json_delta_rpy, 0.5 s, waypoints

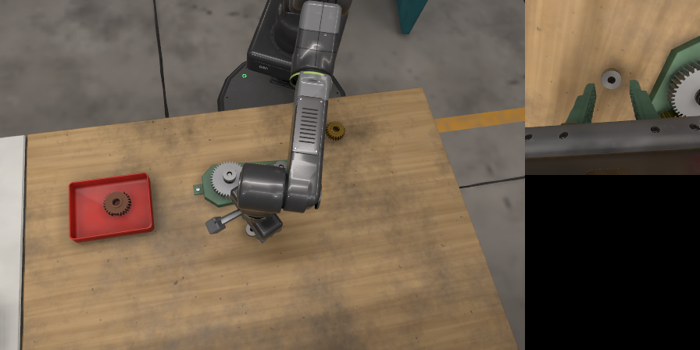R 707 53 50, 0 0 -100, -62 -79 0, 43. Base. Camera 952 85 929, -38 -5 -92, -29 96 7

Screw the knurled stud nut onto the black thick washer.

{"arm": {"position": {"x": 1.9, "y": 0.6, "z": -32.0}, "rotation": {"roll": 0.1, "pitch": -0.4, "yaw": -0.8}, "grip": 0.38}, "base": {"forward": 0.0, "left": -0.2, "turn_left": 0.0}}
